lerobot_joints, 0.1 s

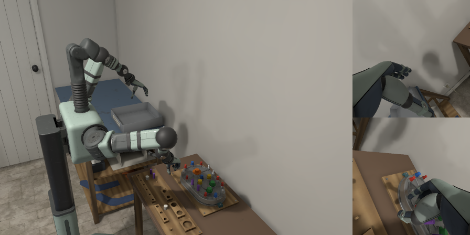R joints 115 41 38 125 27 32 -43, 454 -158 106, -1 0 -100, 94 34 -1, 19, tips 12 18 104, 12 61 105, 5 37 62, -9 34 55. L joints 158 -11 -47 120 -45 -11 -11, 462 333 346, 0 0 -100, -100 0 0, 81, tips 13 10 103, 18 -89 104, 3 -89 105, -11 -90 102. Torso joints 825. Base. Camera -140 -1277 1108, 42 78 -47, 89 -46 3
{"right_j1.pos": 115.1, "right_j2.pos": 40.7, "right_j3.pos": 37.9, "right_j4.pos": 124.9, "right_j5.pos": 26.7, "right_j6.pos": 31.7, "right_j7.pos": -42.7, "right_grip.pos": 23, "right_thumb_x.pos": 12.3, "right_thumb_y.pos": 17.5, "right_thumb_z.pos": 104.5, "right_index_x.pos": 12.5, "right_index_y.pos": 60.9, "right_index_z.pos": 105.4, "right_middle_x.pos": 5.5, "right_middle_y.pos": 36.8, "right_middle_z.pos": 62.5, "right_ring_x.pos": -8.6, "right_ring_y.pos": 33.6, "right_ring_z.pos": 55.2, "left_j1.pos": 157.8, "left_j2.pos": -10.9, "left_j3.pos": -47.1, "left_j4.pos": 119.6, "left_j5.pos": -45.0, "left_j6.pos": -10.5, "left_j7.pos": -11.2, "left_grip.pos": 100, "left_thumb_x.pos": 12.6, "left_thumb_y.pos": 10.3, "left_thumb_z.pos": 103.3, "left_index_x.pos": 17.8, "left_index_y.pos": -89.0, "left_index_z.pos": 104.3, "left_middle_x.pos": 3.4, "left_middle_y.pos": -89.5, "left_middle_z.pos": 105.3, "left_ring_x.pos": -10.6, "left_ring_y.pos": -90.1, "left_ring_z.pos": 102.1, "t1.pos": 825.1, "forward.pos": 0.0, "left.pos": 0.0, "turn_left.pos": 0.0}

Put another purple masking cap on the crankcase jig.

{"right_j1.pos": 110.6, "right_j2.pos": 31.7, "right_j3.pos": 41.4, "right_j4.pos": 127.7, "right_j5.pos": 31.2, "right_j6.pos": 39.4, "right_j7.pos": -31.5, "right_grip.pos": 23, "right_thumb_x.pos": 12.5, "right_thumb_y.pos": 17.3, "right_thumb_z.pos": 104.5, "right_index_x.pos": 12.3, "right_index_y.pos": 60.7, "right_index_z.pos": 105.4, "right_middle_x.pos": 5.4, "right_middle_y.pos": 36.9, "right_middle_z.pos": 61.9, "right_ring_x.pos": -8.6, "right_ring_y.pos": 33.6, "right_ring_z.pos": 55.1, "left_j1.pos": 157.8, "left_j2.pos": -10.9, "left_j3.pos": -47.2, "left_j4.pos": 119.7, "left_j5.pos": -45.0, "left_j6.pos": -10.5, "left_j7.pos": -11.3, "left_grip.pos": 100, "left_thumb_x.pos": 12.6, "left_thumb_y.pos": 10.3, "left_thumb_z.pos": 103.3, "left_index_x.pos": 17.8, "left_index_y.pos": -89.0, "left_index_z.pos": 104.3, "left_middle_x.pos": 3.4, "left_middle_y.pos": -89.5, "left_middle_z.pos": 105.3, "left_ring_x.pos": -10.6, "left_ring_y.pos": -90.1, "left_ring_z.pos": 102.1, "t1.pos": 825.6, "forward.pos": -0.1, "left.pos": -0.1, "turn_left.pos": 0.0}
